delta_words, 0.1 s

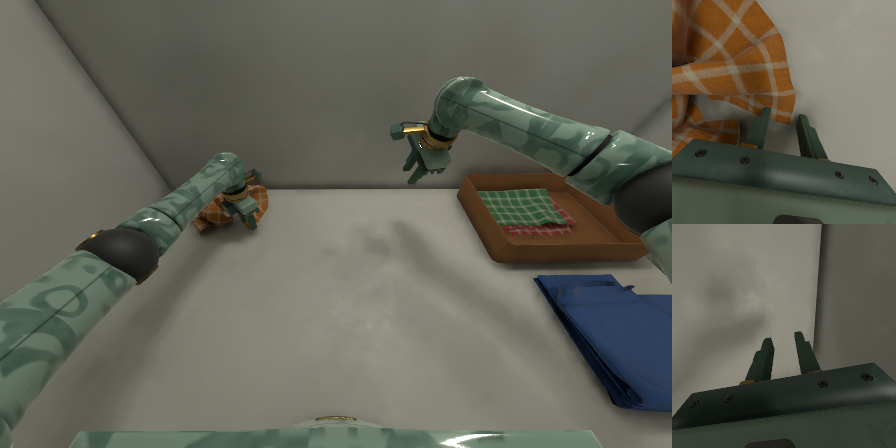R 194 352 483, -11 94 32, -20 -33 92, 30. L -279 535 477, -4 100 5, 74 6 -67, 37. Base. Head 0 49. Camera 553, 0 75 66, 100 0 0

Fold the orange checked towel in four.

R right 0 L left 1 down 1 tipaway 0
